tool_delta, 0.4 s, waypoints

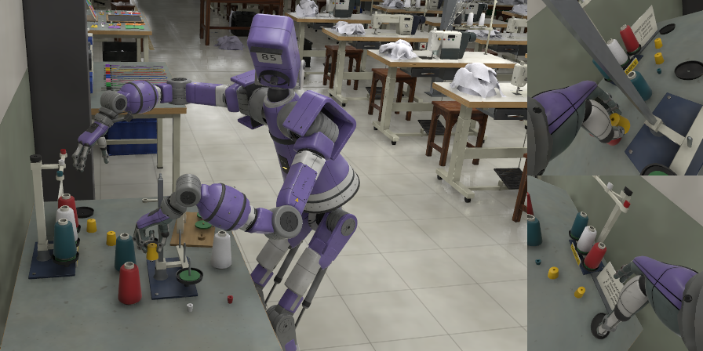R -531 773 1966, 0 100 0, -63 0 -78, 93, tips 15 -7 125, 24 101 126, 6 101 125, -10 40 66. L -263 851 1544, -1 100 -1, 99 0 -16, 20, tips 15 -29 124, 24 -63 125, 7 -64 125, -10 -41 57. Base. Camera 985, 2 37 93, 100 -6 0

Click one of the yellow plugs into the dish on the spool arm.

R473466481501499536499t500500500i500499500m500500500r500500500 L486582475499501488485t502474491i498513496m499514494r500499499 B500500500
